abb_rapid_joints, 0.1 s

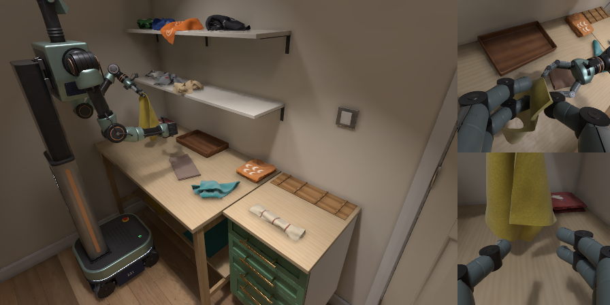R joints 1 7 80 80 -78 -9, 460 -69 181, 18 93 -31, 98 -17 6, 51, tips 0 -34 146, 12 33 147, -12 34 147. L joints 2 -6 132 33 -101 74, 458 84 367, 43 -60 -68, -59 -75 30, 0, tips 0 8 143, 12 -10 145, -12 -7 144. Torso joints 878. Base. Camera -255 -1495 816, 60 65 -48, 72 -69 -3
T_ROB_R: MoveAbsJ [1.4,7.1,80.1,80.4,-78.0,-8.7], vmax, fine, tool0;
T_ROB_R: g_MoveTo 50.6;
T_ROB_R: Set_thumb [0.0,-34.2,145.6];
T_ROB_R: Set_index [11.5,33.1,147.0];
T_ROB_R: Set_middle [-11.5,33.9,147.1];
T_ROB_L: MoveAbsJ [1.5,-5.6,132.4,32.8,-101.5,74.1], vmax, fine, tool0;
T_ROB_L: g_MoveTo 0.0;
T_ROB_L: Set_thumb [0.0,7.8,142.7];
T_ROB_L: Set_index [11.5,-10.1,145.3];
T_ROB_L: Set_middle [-11.5,-7.4,144.2];
Set_torso [878.3];
Set_base [0.0,0.0,0.0];

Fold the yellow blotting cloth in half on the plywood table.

T_ROB_R: MoveAbsJ [0.6,6.9,80.7,80.8,-77.0,-8.5], vmax, fine, tool0;
T_ROB_R: g_MoveTo 50.1;
T_ROB_R: Set_thumb [0.0,-34.2,145.7];
T_ROB_R: Set_index [11.5,33.4,146.9];
T_ROB_R: Set_middle [-11.5,32.9,147.0];
T_ROB_L: MoveAbsJ [1.5,-5.6,132.5,32.8,-101.5,74.2], vmax, fine, tool0;
T_ROB_L: Set_thumb [0.0,-11.5,131.8];
T_ROB_L: Set_index [11.5,6.9,137.7];
T_ROB_L: Set_middle [-11.5,7.0,137.4];
Set_base [0.0,-0.3,0.0];
